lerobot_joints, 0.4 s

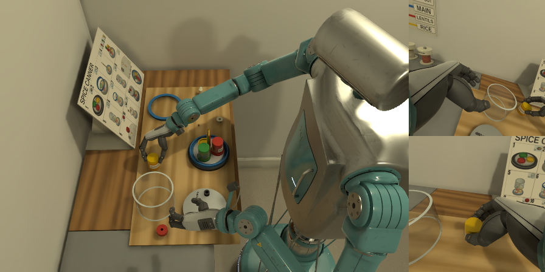R joints 33 32 -44 76 36 -34 58, 575 -183 58, 14 54 -83, 97 -25 0, 35, tips 15 20 124, 24 70 125, 6 70 125. L joints 11 32 -37 129 -3 -59 105, 447 91 210, 41 -71 -57, -87 -50 0, 52, tips 15 -13 125, 21 -80 125, 4 -81 125. Torso joints 437. Base. Camera 385 593 1180, 0 -62 -79, -100 1 -1
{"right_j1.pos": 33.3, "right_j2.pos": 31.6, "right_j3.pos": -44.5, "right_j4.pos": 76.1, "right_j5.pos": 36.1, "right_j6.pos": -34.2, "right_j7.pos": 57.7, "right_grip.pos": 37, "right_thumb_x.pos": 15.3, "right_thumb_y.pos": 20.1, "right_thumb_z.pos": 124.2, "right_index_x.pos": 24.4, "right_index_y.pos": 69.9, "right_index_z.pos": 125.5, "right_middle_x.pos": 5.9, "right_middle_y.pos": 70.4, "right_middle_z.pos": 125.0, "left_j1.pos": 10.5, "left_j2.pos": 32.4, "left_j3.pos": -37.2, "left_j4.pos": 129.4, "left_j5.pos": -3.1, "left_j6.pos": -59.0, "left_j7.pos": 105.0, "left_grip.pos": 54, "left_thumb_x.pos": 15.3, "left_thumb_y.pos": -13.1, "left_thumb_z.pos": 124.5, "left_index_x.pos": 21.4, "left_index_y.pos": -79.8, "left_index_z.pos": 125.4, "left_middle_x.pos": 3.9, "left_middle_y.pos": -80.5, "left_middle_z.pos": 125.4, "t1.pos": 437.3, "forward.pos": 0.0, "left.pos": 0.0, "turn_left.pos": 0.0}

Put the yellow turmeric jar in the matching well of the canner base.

{"right_j1.pos": 33.3, "right_j2.pos": 40.4, "right_j3.pos": -46.5, "right_j4.pos": 86.7, "right_j5.pos": 43.6, "right_j6.pos": -36.4, "right_j7.pos": 55.8, "right_grip.pos": 21, "right_thumb_x.pos": 16.4, "right_thumb_y.pos": 36.7, "right_thumb_z.pos": 120.5, "right_index_x.pos": 23.1, "right_index_y.pos": 61.1, "right_index_z.pos": 123.4, "right_middle_x.pos": 5.6, "right_middle_y.pos": 62.2, "right_middle_z.pos": 122.3, "left_j1.pos": 10.5, "left_j2.pos": 32.4, "left_j3.pos": -37.2, "left_j4.pos": 129.4, "left_j5.pos": -3.1, "left_j6.pos": -59.0, "left_j7.pos": 105.0, "left_grip.pos": 54, "left_thumb_x.pos": 15.3, "left_thumb_y.pos": -13.3, "left_thumb_z.pos": 124.5, "left_index_x.pos": 21.3, "left_index_y.pos": -80.5, "left_index_z.pos": 125.3, "left_middle_x.pos": 3.9, "left_middle_y.pos": -80.6, "left_middle_z.pos": 125.4, "t1.pos": 437.5, "forward.pos": 0.0, "left.pos": 0.0, "turn_left.pos": 0.0}
